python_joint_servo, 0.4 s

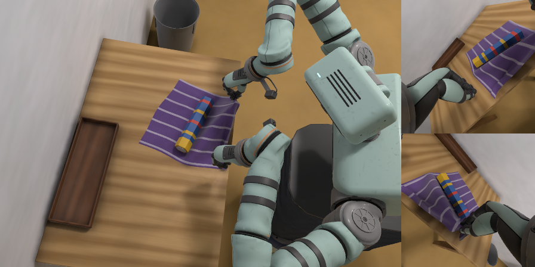R joints 140 72 -84 134 -120 100 -118, 470 -104 860, -18 0 -98, 98 0 -18, 0, tips 13 34 105, 19 43 106, 4 38 105. L joints 125 68 -66 133 127 -116 132, 469 100 862, -17 -1 -99, -99 0 17, 0, tips 12 -40 103, 19 -42 106, 3 -39 104. Torso joints 42. Base. Camera 567 430 1762, -2 -40 -91, -98 -15 9
right.servo_j([2.437, 1.249, -1.464, 2.334, -2.088, 1.754, -2.055])
right.gripper.move(0.000)
right.move_thumb(0.013, 0.034, 0.105)
right.move_index(0.019, 0.043, 0.106)
right.move_middle(0.004, 0.038, 0.105)
left.servo_j([2.177, 1.191, -1.146, 2.330, 2.214, -2.018, 2.307])
left.gripper.move(0.000)
left.move_thumb(0.012, -0.040, 0.103)
left.move_index(0.019, -0.042, 0.106)
left.move_middle(0.003, -0.039, 0.104)
torso.move(0.042)
base.move(0.000, 0.000, 0.000)

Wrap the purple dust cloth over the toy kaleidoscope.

right.servo_j([2.438, 1.248, -1.463, 2.336, -2.088, 1.755, -2.053])
right.move_thumb(0.018, 0.069, 0.085)
right.move_index(0.014, 0.018, 0.092)
right.move_middle(0.004, 0.028, 0.099)
left.servo_j([2.173, 1.193, -1.145, 2.331, 2.211, -2.018, 2.304])
left.move_thumb(0.011, -0.038, 0.103)
left.move_middle(0.002, -0.042, 0.105)
